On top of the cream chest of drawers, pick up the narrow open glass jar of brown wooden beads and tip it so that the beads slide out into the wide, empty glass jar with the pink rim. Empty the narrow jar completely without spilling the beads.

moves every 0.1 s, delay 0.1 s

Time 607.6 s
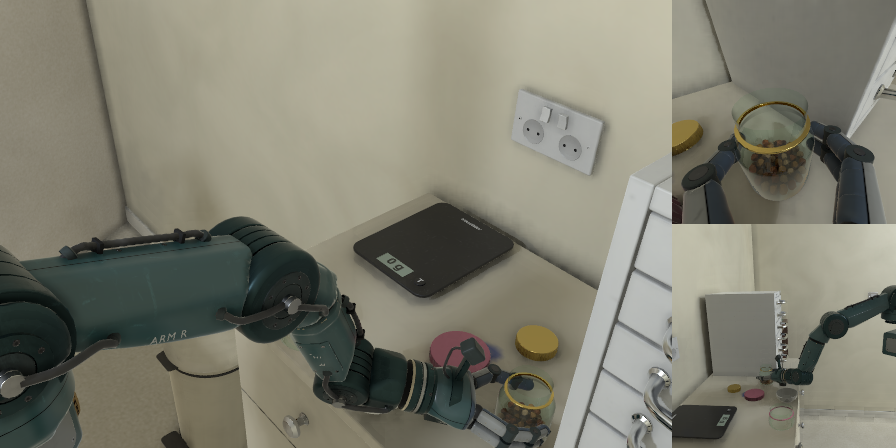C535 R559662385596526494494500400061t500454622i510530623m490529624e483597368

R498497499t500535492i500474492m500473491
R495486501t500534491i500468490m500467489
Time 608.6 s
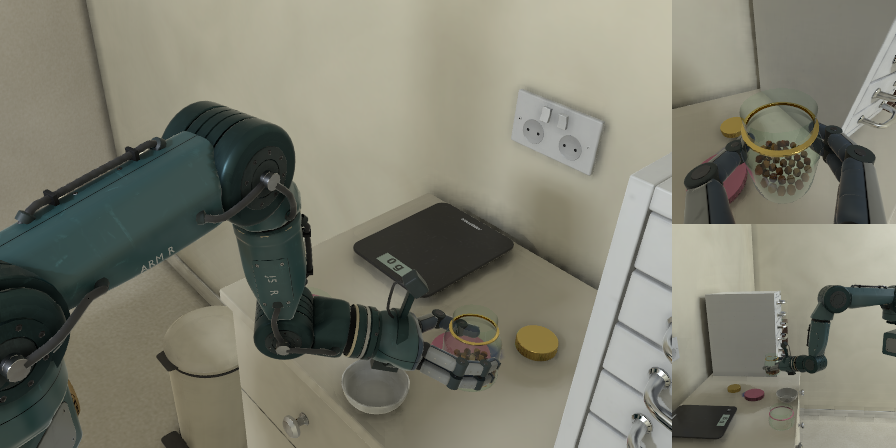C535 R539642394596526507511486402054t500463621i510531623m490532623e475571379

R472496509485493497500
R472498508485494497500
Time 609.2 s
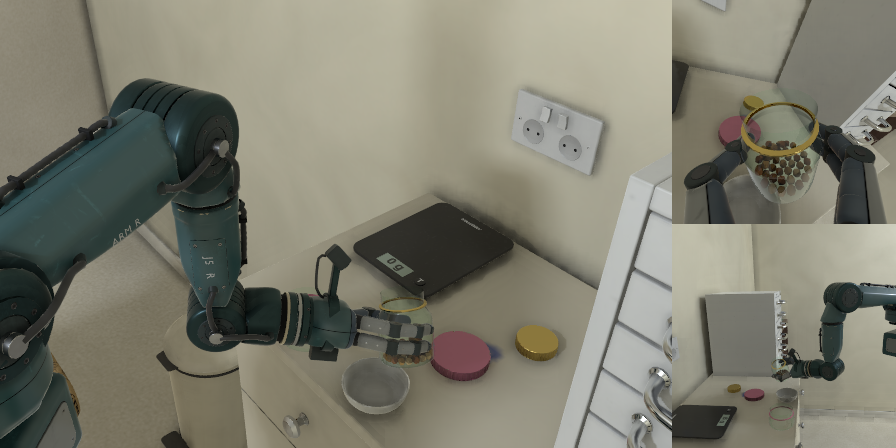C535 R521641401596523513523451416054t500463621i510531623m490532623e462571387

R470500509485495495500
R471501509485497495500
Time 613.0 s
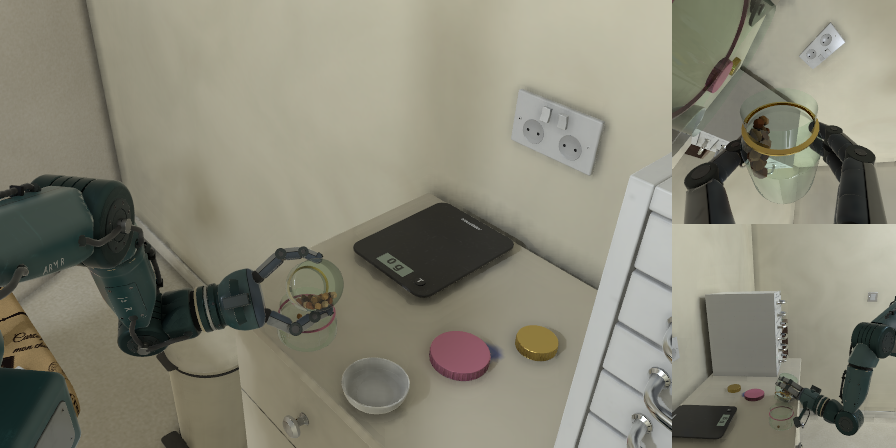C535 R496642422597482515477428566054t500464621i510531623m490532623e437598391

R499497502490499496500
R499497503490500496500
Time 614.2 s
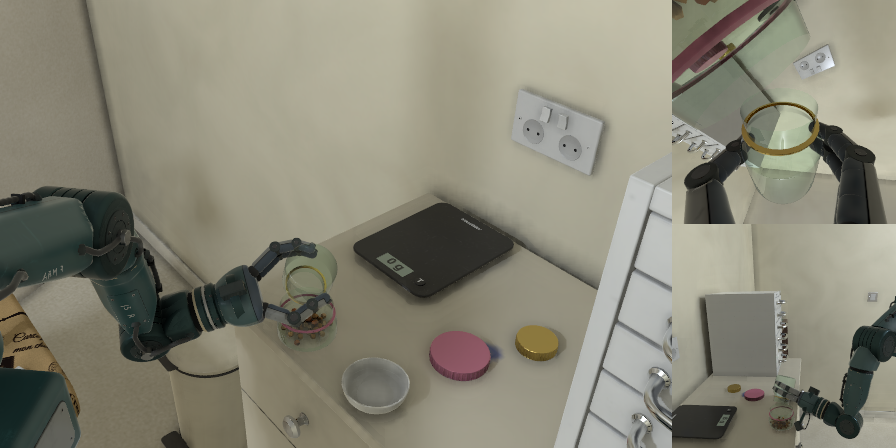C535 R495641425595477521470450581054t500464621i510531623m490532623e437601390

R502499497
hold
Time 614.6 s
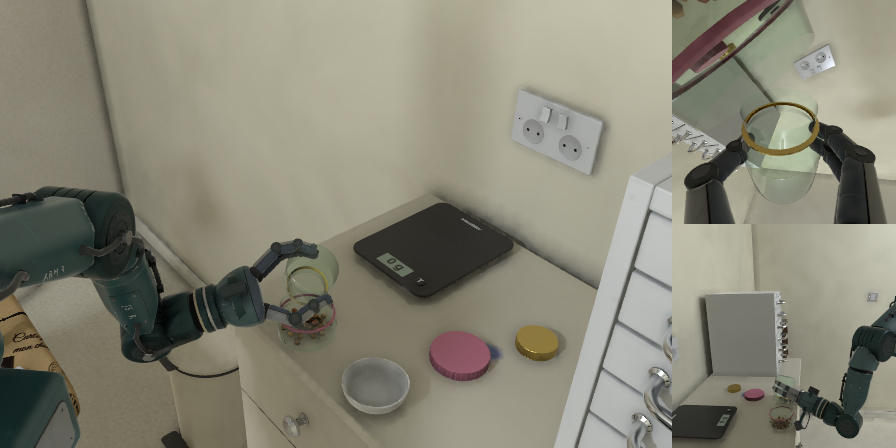C535 R495641425595477521470450581054t500464621i510531623m490532623e437601390

R503496497507500503500
R506494495516500506500
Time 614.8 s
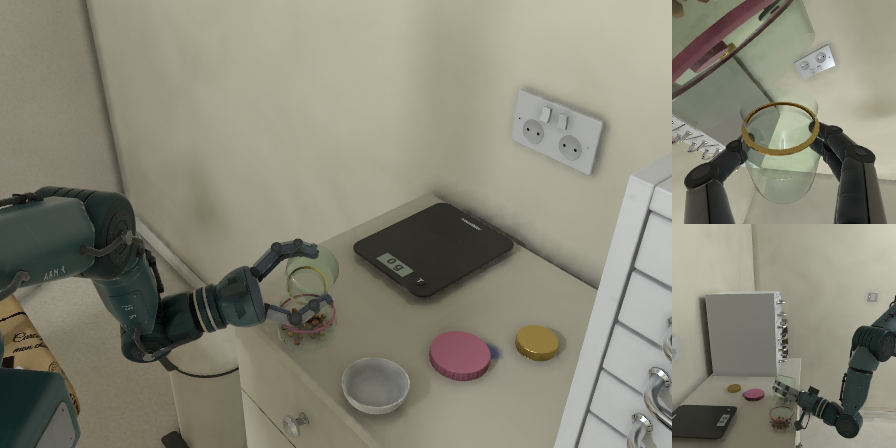C535 R495641425595477520471448580054t500464621i510531623m490532623e437601390

R509494493522501508500
R512493492526501509500
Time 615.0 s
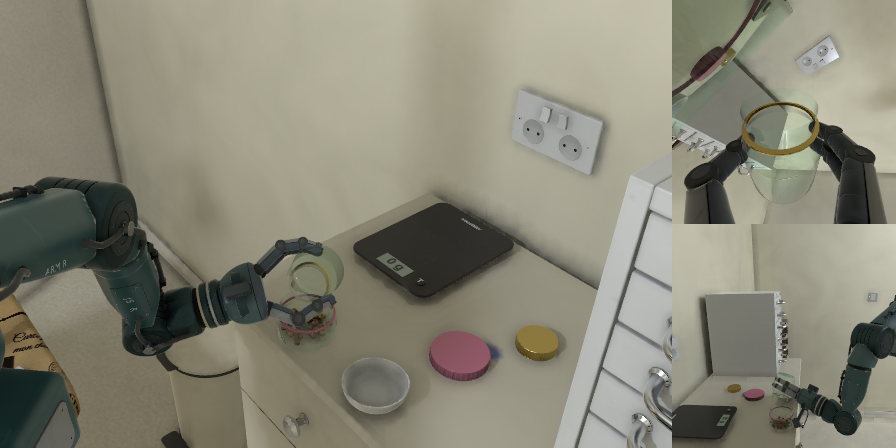C535 R498640423597481516475432569054t500464621i510531623m490532623e439597392

R515493490528502510500
R517493488529502510500
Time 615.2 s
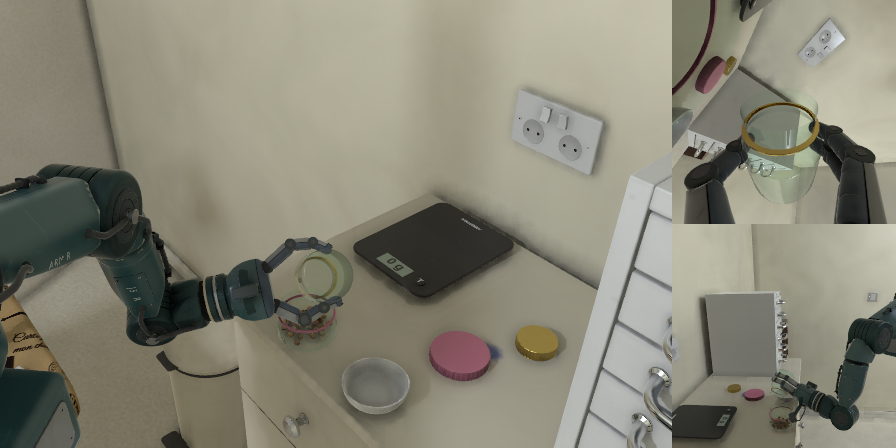C535 R501639422598486511482417553054t500464621i510531623m490532623e441593392

R520493487529503509500
R522493486529504509500
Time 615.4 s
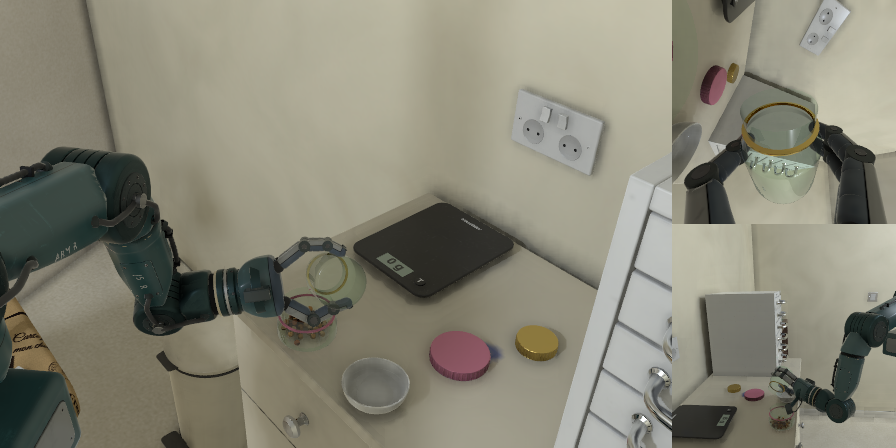C535 R505637419599491506489406533054t500464621i510531623m490532623e444589393

R523494485529504508500
R524496484529504508500
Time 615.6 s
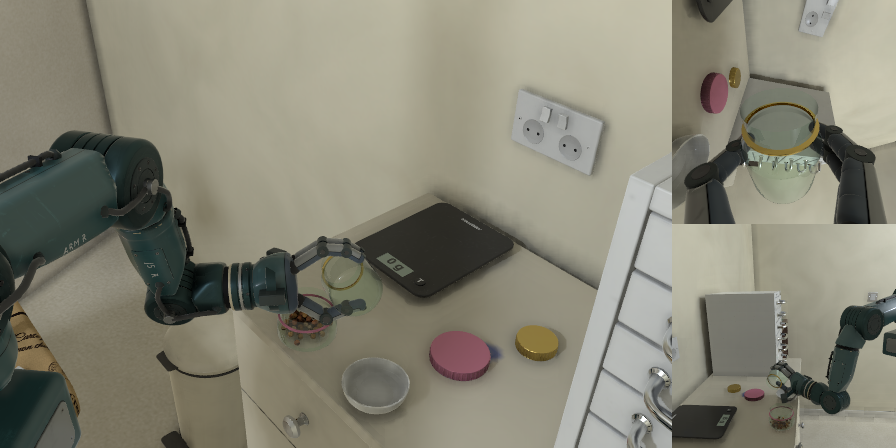C535 R510636416600497502496401512054t500464621i510531623m490532623e448585393

R526497483530505508500
R527497483530505507500
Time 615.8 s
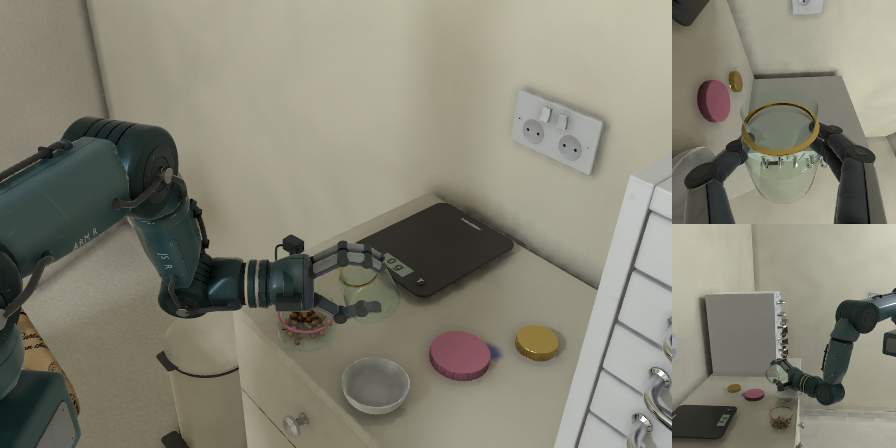C535 R516636413600503498503401489054t500464621i510531623m490532623e452581391

R527498482530505506500
R528499481530506506500
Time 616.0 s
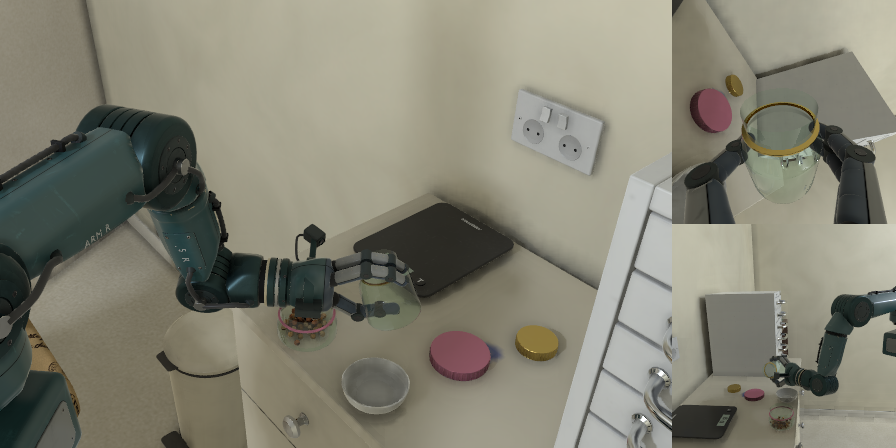C535 R522636409600509495507406466053t500464621i510531623m490532623e457577390

R529500481529506505500
R529502481529506504500
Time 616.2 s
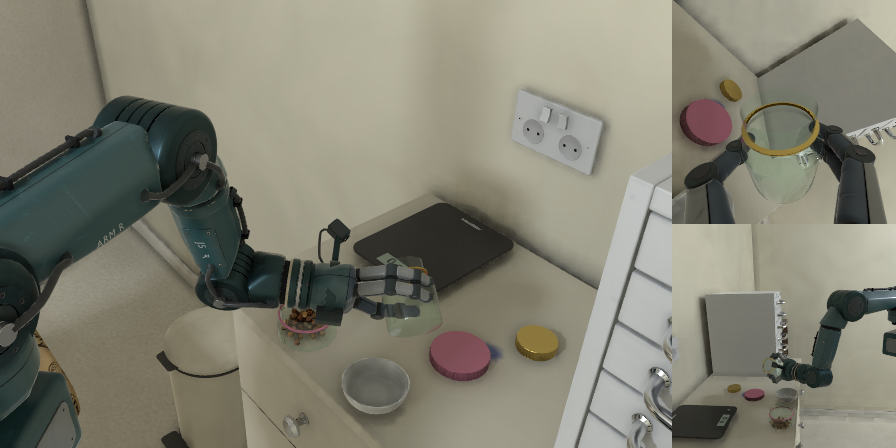C535 R527636406599513493508414450053t500464621i510531623m490532623e460576388

R529504481530506503500
R528505481530507503500
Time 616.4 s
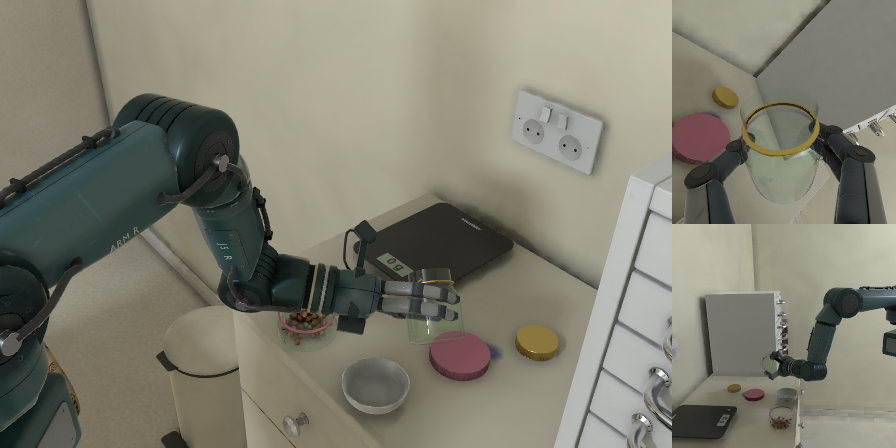C535 R534637402598518492508427432053t500464621i510531623m490532623e465574385

R528508480530507502500
R528511480530507501500
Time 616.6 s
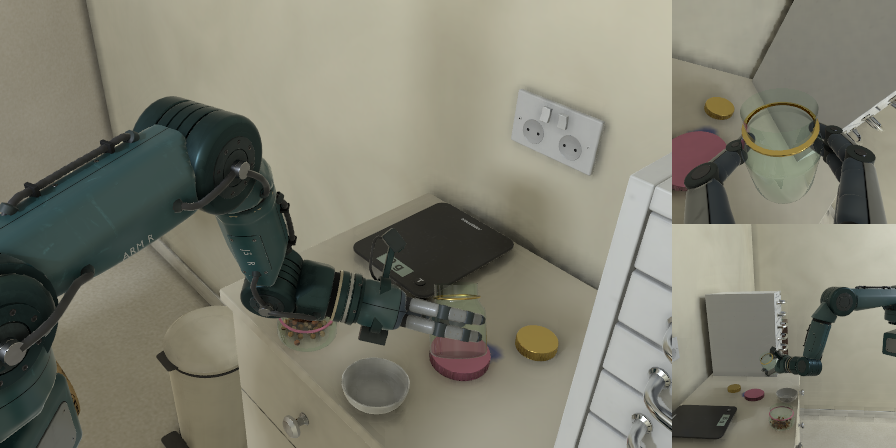C535 R542640397597523491504450413053t500464621i510531623m490532623e473574381

R527515481530506500500
R525519482529506500500
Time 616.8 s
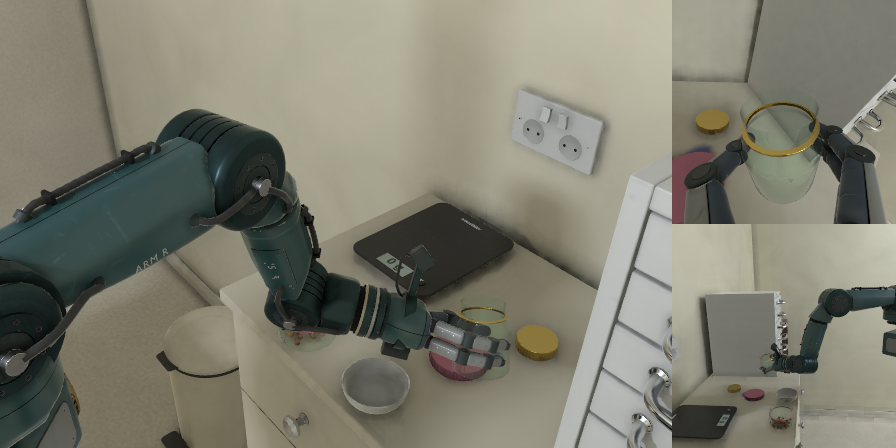C535 R549643393597525492499471404053t500464621i510531623m490532623e478577377

R521527484524504500500
R517532486518502499500
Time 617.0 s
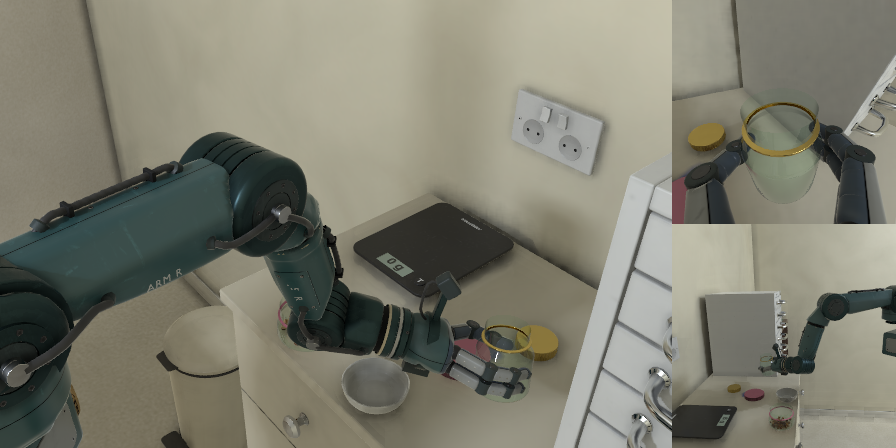C535 R553647390596526492496486401053t500464621i510531623m490532623e481579375

R509529491509501499500
R503522495
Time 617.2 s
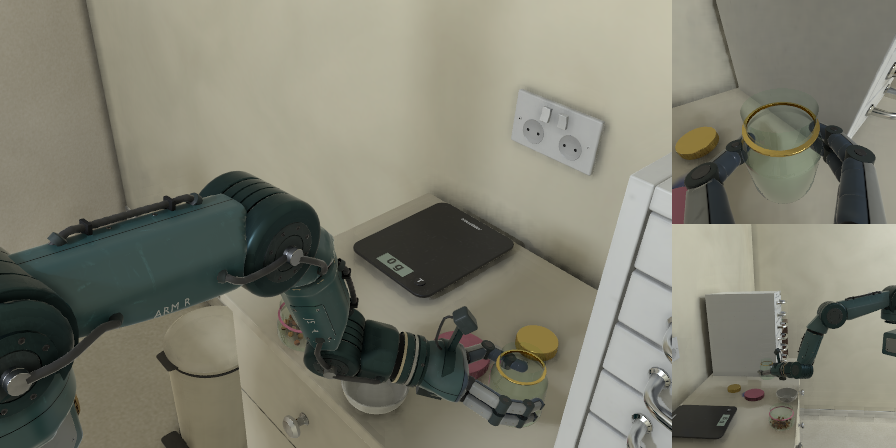C535 R557657387596526494494498400053t500464621i510531623m490532623e483591370

R499515498
R498509498
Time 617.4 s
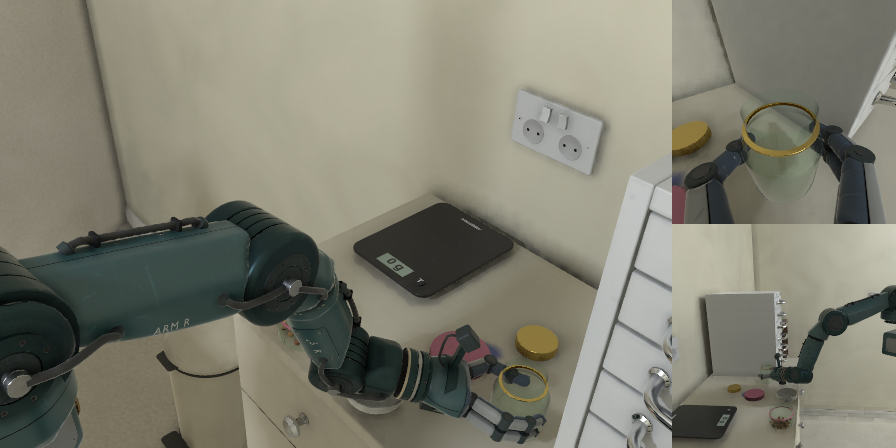C535 R557660387596526494494498400053t500464621i510531623m490532623e483593369

hold
R499500499501500500500
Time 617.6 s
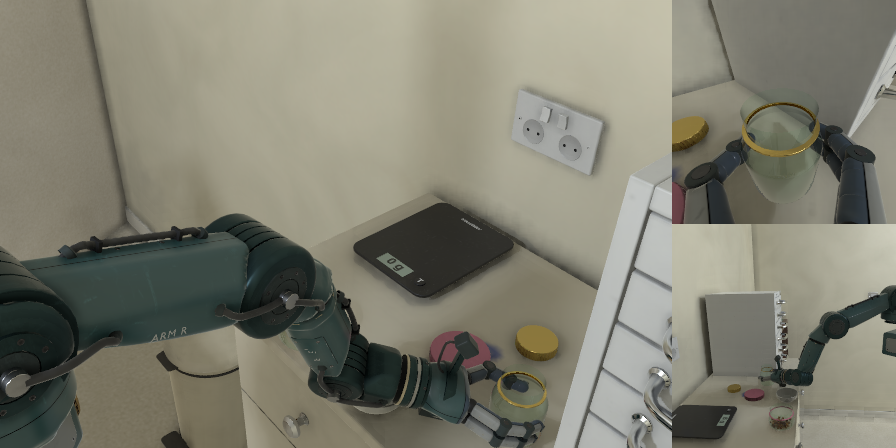C535 R557662387596526494494498400053t500464621i510531623m490532623e482597369

R499499499
hold
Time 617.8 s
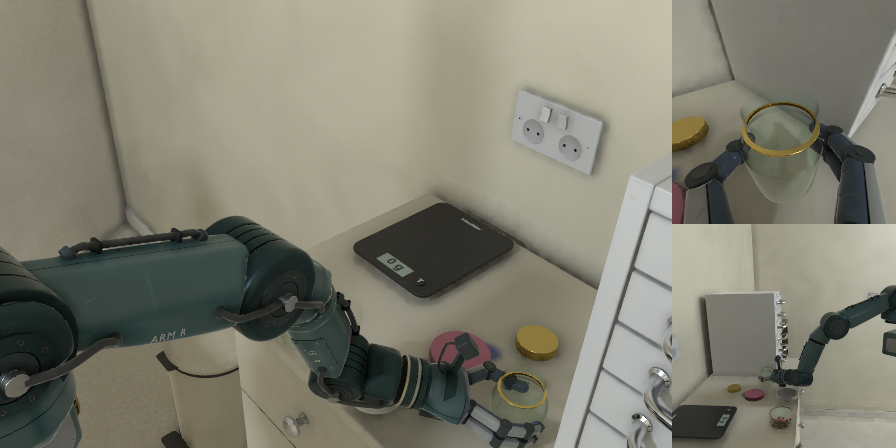C535 R557662387596526494494499400053t500464621i510531623m490532623e482597368

Rt500527494i500476494m500476494
Rt500509499i500492499m500492499
Rt500499500i500501500m500501500
Rt500498500i500502500m500502500
Rt500497500i500503500m500503500
Rt500497500i500503500m500503500
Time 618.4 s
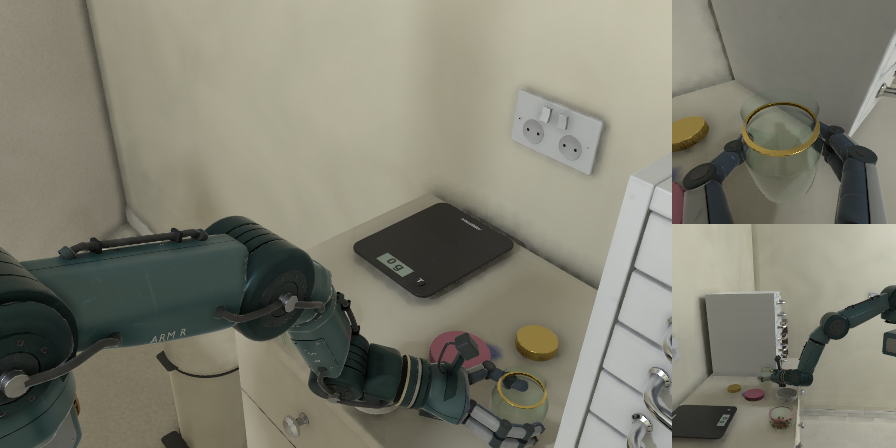C535 R557662387596526494494499400059t500461621i510534623m490535624e482597368

Rt500488501i500513500m500513500
Rt500482501i500520500m500520500
Rt500486501i500519500m500519500
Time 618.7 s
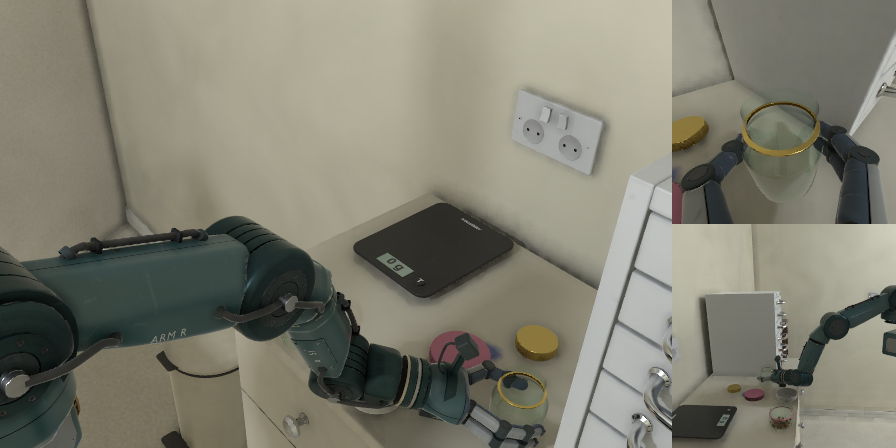C535 R557662387596526494494499400072t500455622i510541624m490541624e482597368

Rt500491500i500512499
hold
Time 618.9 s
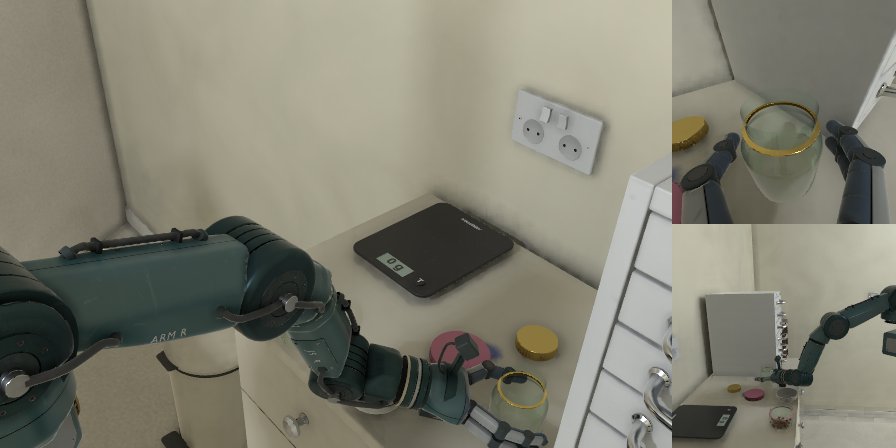C535 R557662387596526494494499400095t500444622i510553624m490554624e482597368

Rm500501499
hold
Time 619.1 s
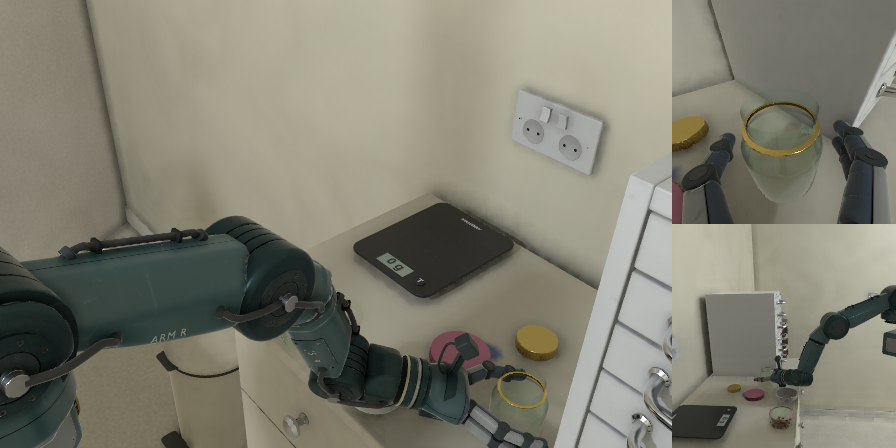C535 R557662387596526494494499400100t500442622i510556623m490557624e482597368

hold
R497498499
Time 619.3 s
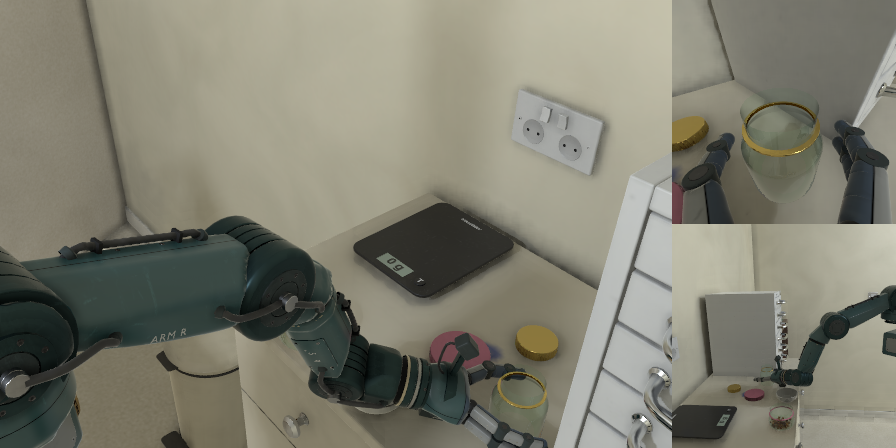C535 R557662387596526494494499400100t500442622i510556623m490556623e482597368

R490492499
R481485500
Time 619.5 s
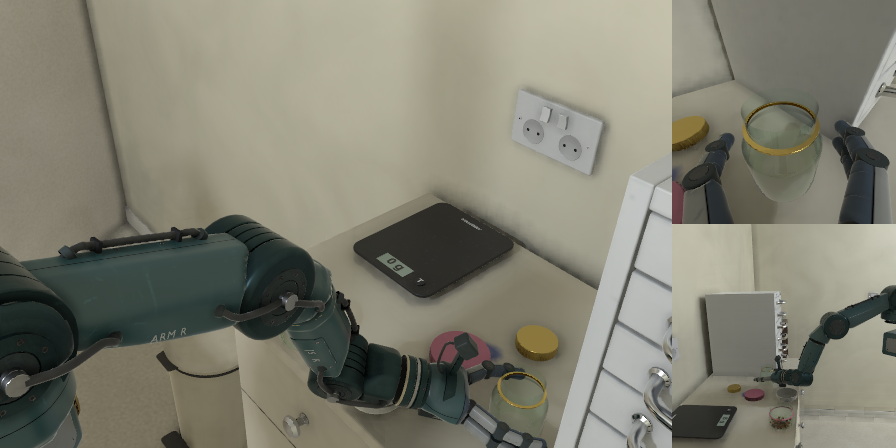C535 R556661387596526494494499400100t500442622i510556623m490556623e482595370

R472479501
R466474501
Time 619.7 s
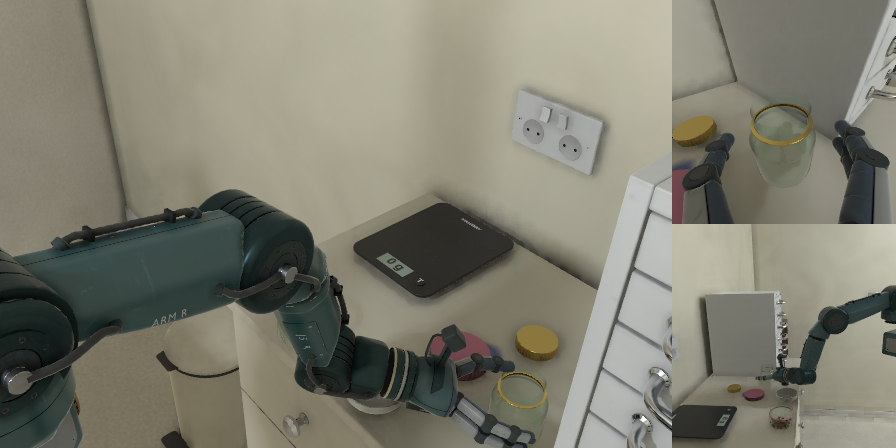C535 R552658388596526494494499400100t500442622i510556623m490557623e482592371

R464470500
R464469501
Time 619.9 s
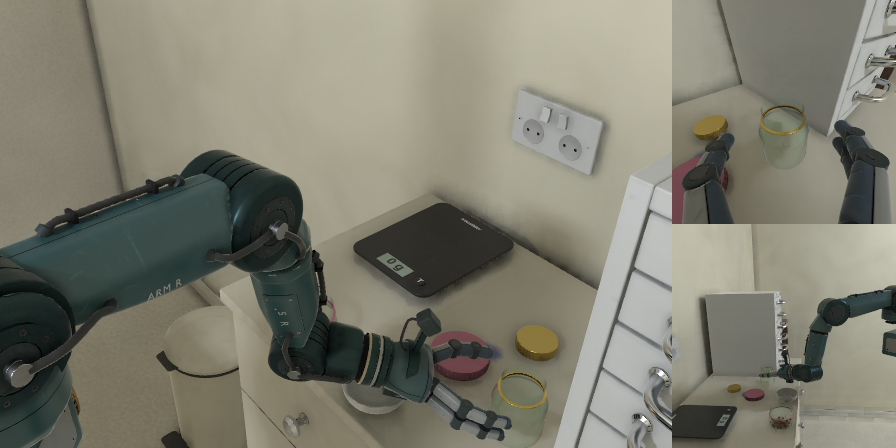C535 R542650388596526495495499400100t500442622i510556623m490557623e478579377

R469471500
R477476500
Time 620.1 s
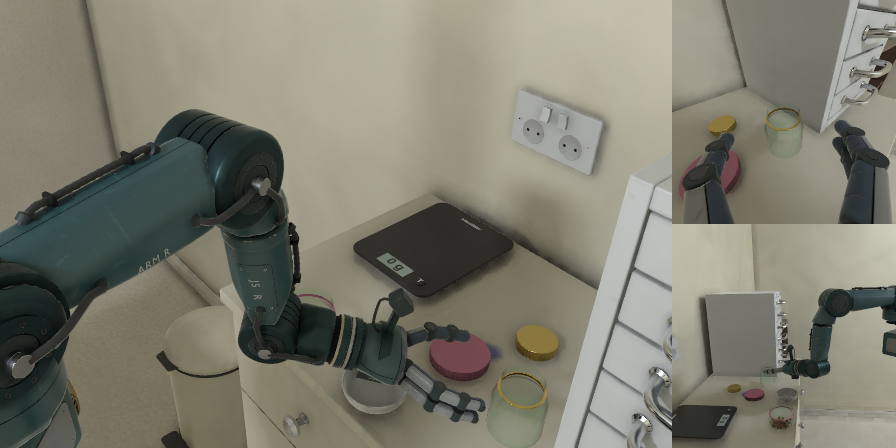C535 R535644388596526495495499400100t500442622i510556623m490557623e474572380

R487486499
hold
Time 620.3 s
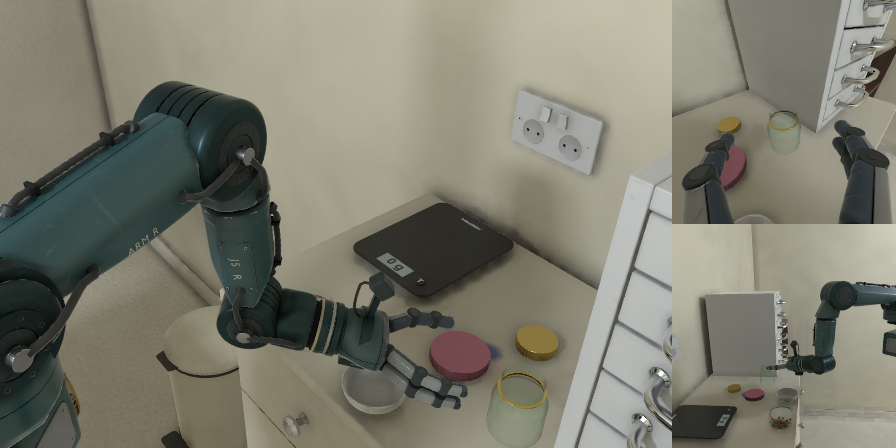C535 R532640389596526495495499400100t500442622i510556623m490557623e472569381

hold
hold
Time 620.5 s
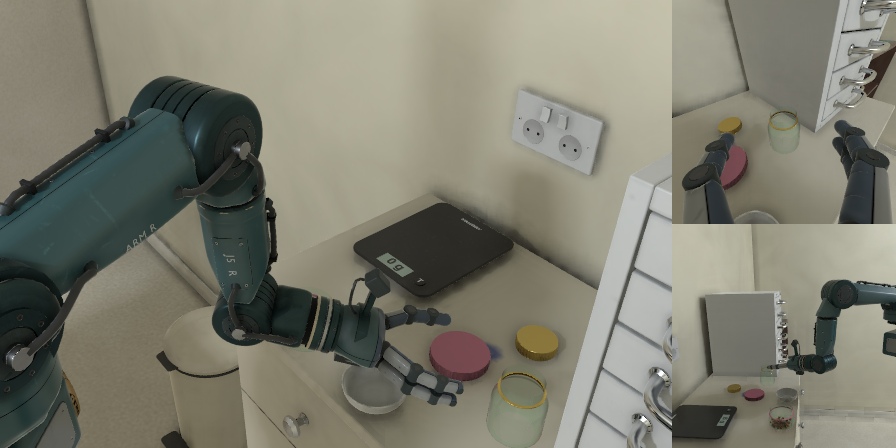C535 R532640389596526494494499400100t500442622i510556623m490557623e472569381

hold
hold
R498499500
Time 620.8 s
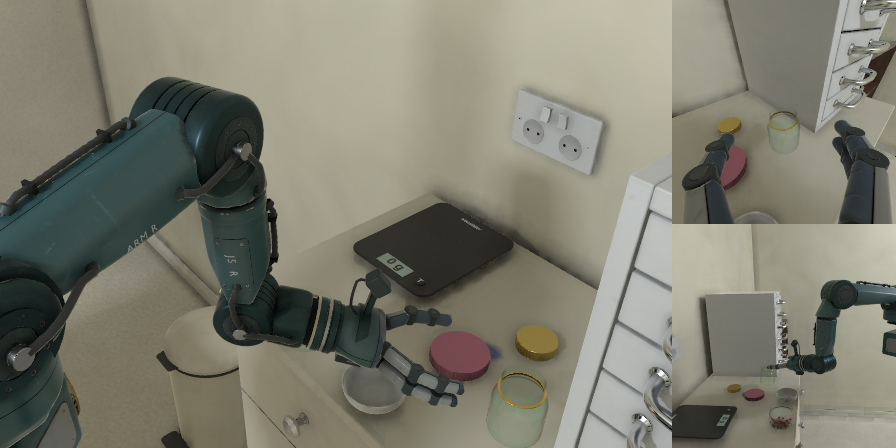C535 R532640389596526494494499400100t500442622i510556623m490557623e472569381

hold
hold
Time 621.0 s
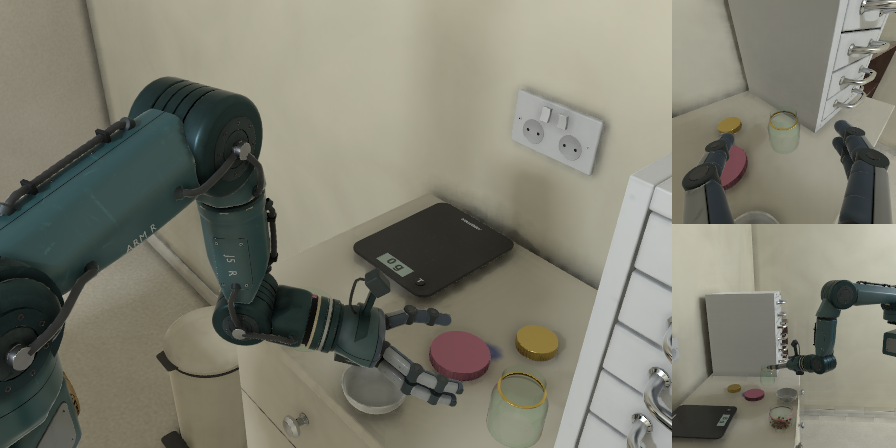C535 R532640389596526494494499400100t500442622i510556623m490557623e471569381

hold
hold
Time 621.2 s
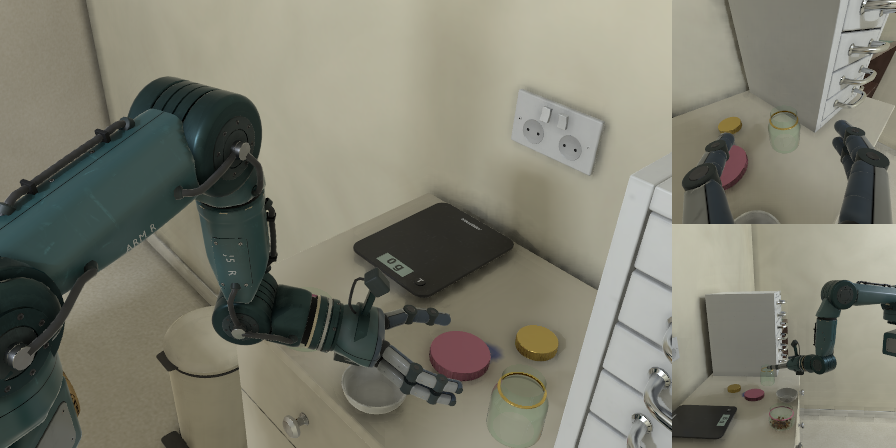C535 R532640389596526494494499400100t500442622i510556623m490557623e471569381

hold
hold
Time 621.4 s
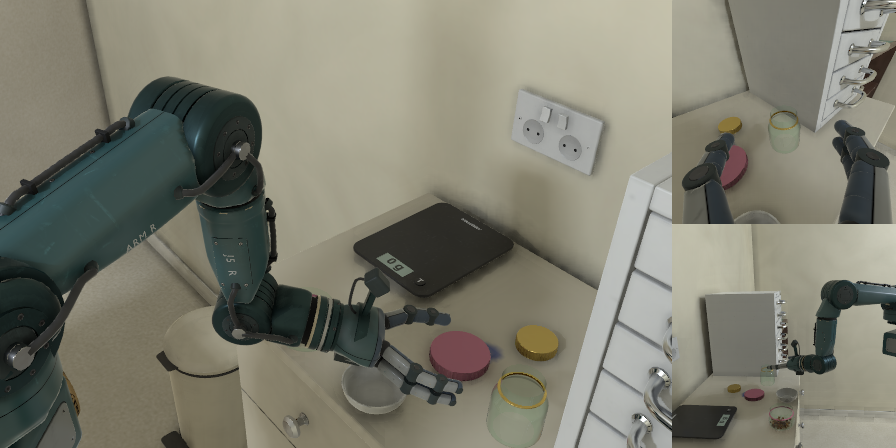C535 R532640389596526494494499400100t500442622i510556623m490557623e471569381

hold
hold
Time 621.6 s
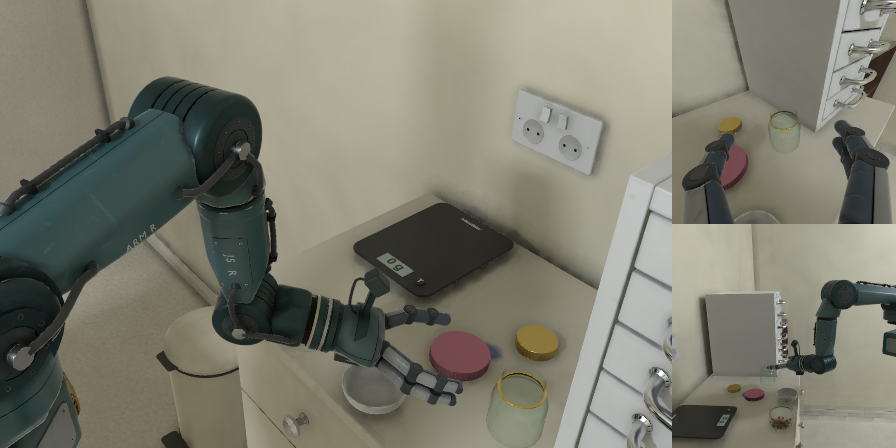C535 R532640389596526494494499400100t500442622i510556623m490557623e471569381

hold
hold
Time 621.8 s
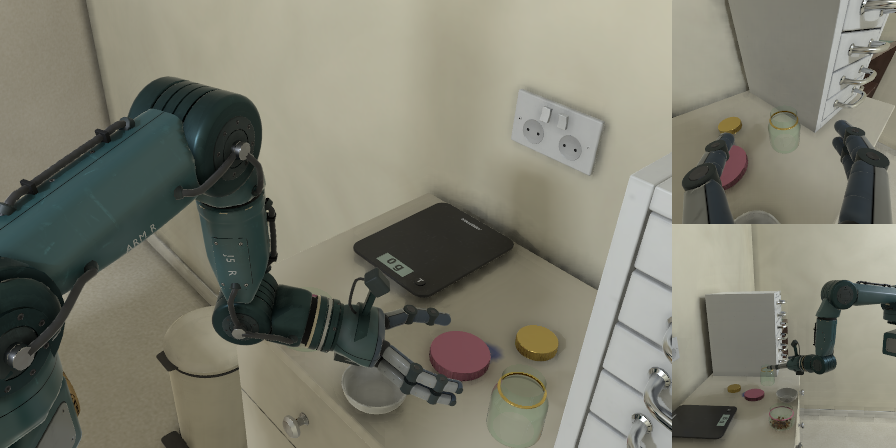C535 R532640389596526494494499400100t500442622i510556623m490557623e471569381

done
